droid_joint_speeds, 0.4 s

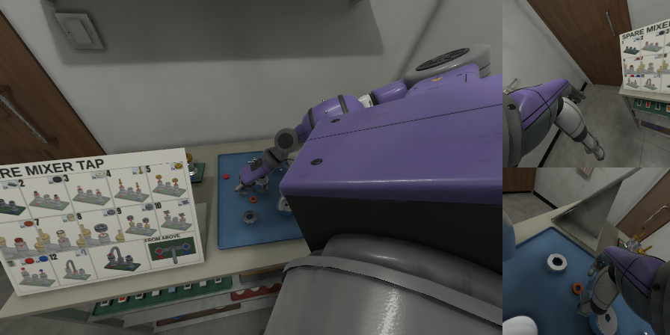R joints 85 109 -96 122 113 -25 -51, 302 -382 33, 1 0 -100, 77 63 0, 18, tips 16 23 106, 17 70 108, 6 43 75, -10 40 66. L joints 101 80 -39 131 84 -96 47, 402 291 319, 0 0 -100, -100 0 0, 96, tips 15 12 123, 21 -106 124, 4 -106 125, -13 -107 122. Torso joints 444. Base. Head -60 43. Camera 124 -72 484, 37 -64 -68, -86 -51 0

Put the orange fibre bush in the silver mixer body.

[-0.01, -0.01, -0.01, -0.01, 0.00, 0.02, 0.00, 0.81, 0.000, 0.000, 0.000, 0.000, 0.000, 0.000, 0.000, 0.000, 0.000, 0.000, 0.000, 0.000, 0.00, 0.00, 0.00, 0.00, 0.00, 0.00, 0.00, 0.00, 0.000, 0.000, 0.000, 0.000, 0.000, 0.000, 0.000, 0.000, 0.000, 0.000, 0.000, 0.000, 0.000, 0.000, 0.000, 0.000, 0.00, 0.00]
